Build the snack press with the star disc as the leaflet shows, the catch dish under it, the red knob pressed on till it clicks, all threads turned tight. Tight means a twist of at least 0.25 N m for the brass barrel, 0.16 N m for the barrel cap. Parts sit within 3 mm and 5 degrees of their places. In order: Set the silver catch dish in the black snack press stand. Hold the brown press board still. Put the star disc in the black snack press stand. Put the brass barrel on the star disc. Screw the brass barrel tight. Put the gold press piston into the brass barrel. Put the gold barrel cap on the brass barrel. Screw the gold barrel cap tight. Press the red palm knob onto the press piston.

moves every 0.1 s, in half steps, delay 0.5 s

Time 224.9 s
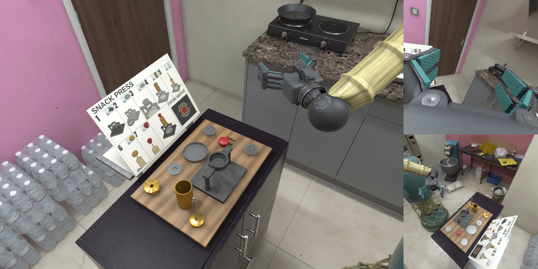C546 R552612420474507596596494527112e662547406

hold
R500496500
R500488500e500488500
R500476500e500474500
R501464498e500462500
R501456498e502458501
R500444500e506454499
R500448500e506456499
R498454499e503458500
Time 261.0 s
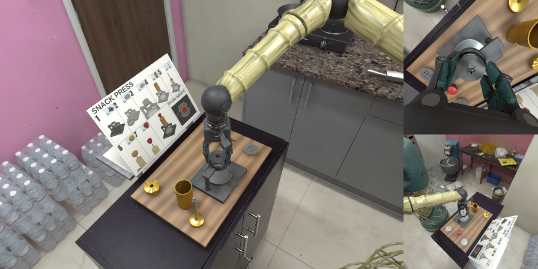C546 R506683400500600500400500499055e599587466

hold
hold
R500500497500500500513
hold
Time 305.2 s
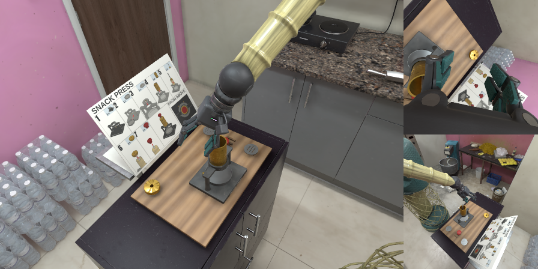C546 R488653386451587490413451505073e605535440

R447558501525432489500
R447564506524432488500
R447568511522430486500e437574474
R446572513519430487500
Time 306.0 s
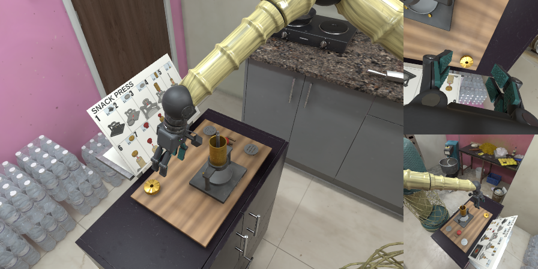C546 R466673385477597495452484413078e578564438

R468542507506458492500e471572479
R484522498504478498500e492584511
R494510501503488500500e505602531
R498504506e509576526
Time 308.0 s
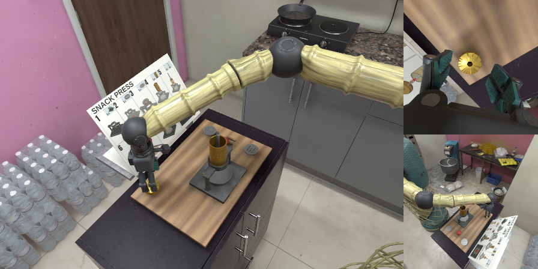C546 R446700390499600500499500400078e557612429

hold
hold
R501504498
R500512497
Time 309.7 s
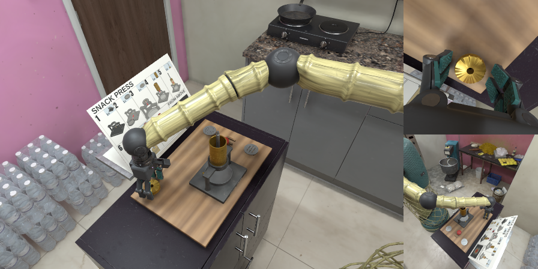C546 R445711389500600500471500404077e555618425

R501490498
R500474500
R503456502
R514436501500498500500
R526420501500494500500
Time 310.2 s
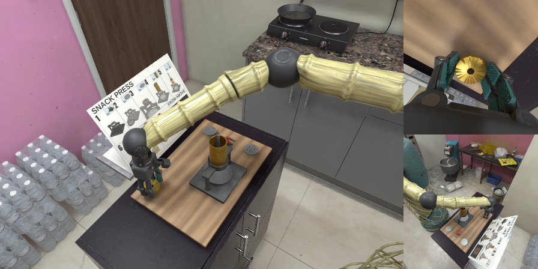C546 R445711389500600500471500404057e555618425

R540406506500490500500
R553402509498488499500
R559400510498488499500
R559396510500488497500
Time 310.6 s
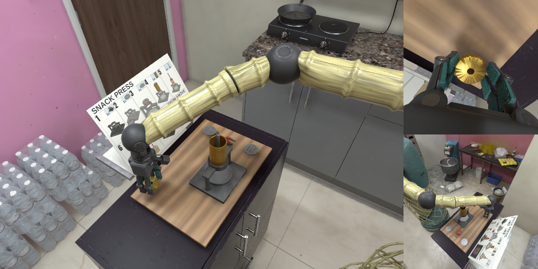C546 R446705389500600500471500404057e556615426

R560396509500486497500
R563398508501484498500
R568400512500484500500
R575404512498484499500
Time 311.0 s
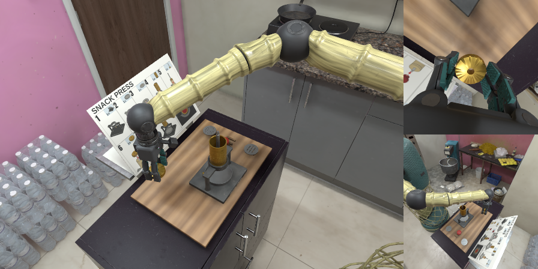C546 R455686391499600500478499402057e563603436

R584418513500482497500
R591428514500478497500
R597442516500478497500
R597456516501478498500
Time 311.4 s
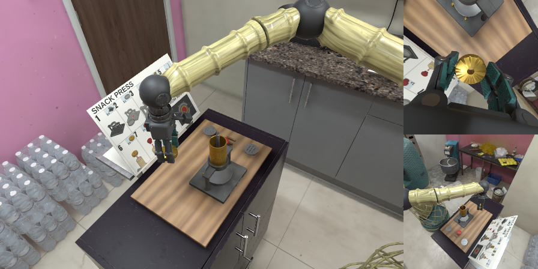C546 R468664393499600500489500401057e574591446

R587472516501480498500
R571484511500484497500
R547500507500490497500
R526512501500494497500
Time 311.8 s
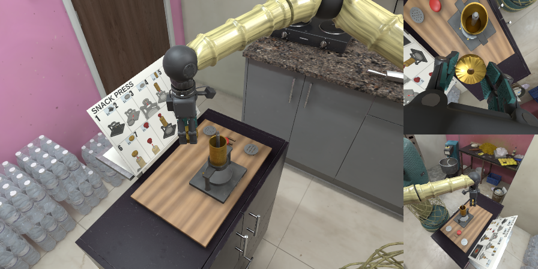C546 R487648396499600500503500400057e588582457

R510514500
R503508500500498500500
R500502500
hold
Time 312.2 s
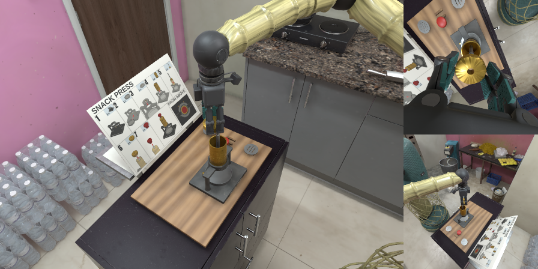C546 R504643399499600500516500401057e603580466

hold
R500498497
hold
hold
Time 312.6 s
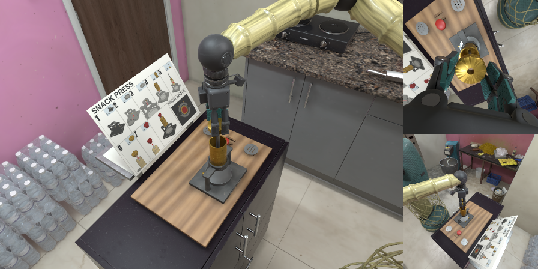C546 R506646399500600500518500402057e605581468

R503500500
R502506501
R503512502
R503514502502500501500
R502518501
R501520498
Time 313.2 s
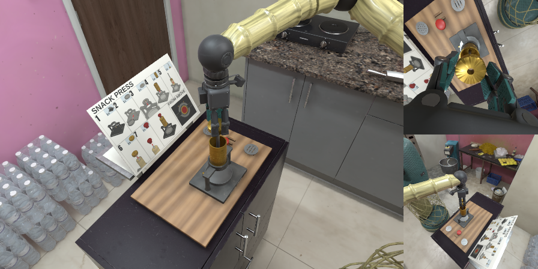C546 R506646399500600500518500402057e605581468

R501522498
R501522498
R501526498e499518504
R501530498
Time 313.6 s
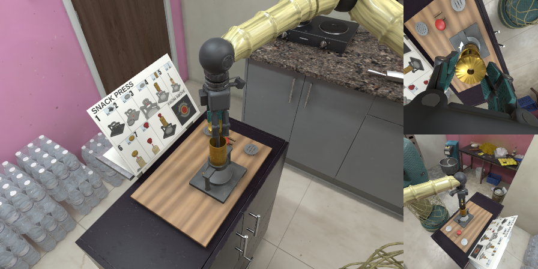C546 R506649400500600500518500402057e605582468

R500526500
R498518499
R500510497
R501508498
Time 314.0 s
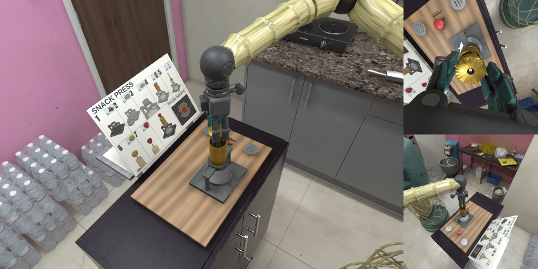C546 R506654400499600501518501402057e605584469

hold
hold
R501502498500542500500
R501502498500586500500
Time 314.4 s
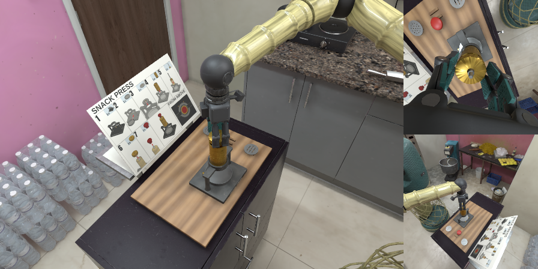C546 R506660400499600500518501402057e604587469

R500502497499602502500
R501502498499604502500
R501502498498604499500e498498499
R500502500498604499500
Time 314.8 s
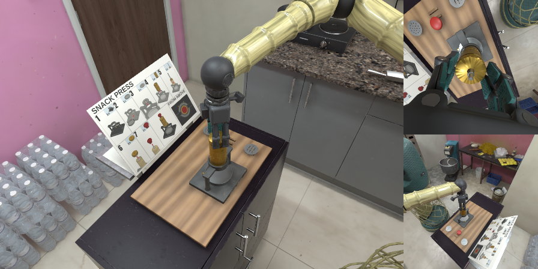C546 R506661400499600500518501402057e604588469

R500502500497604500500
R500502500499604502500
R500502500499606502500
R500502500499606502500
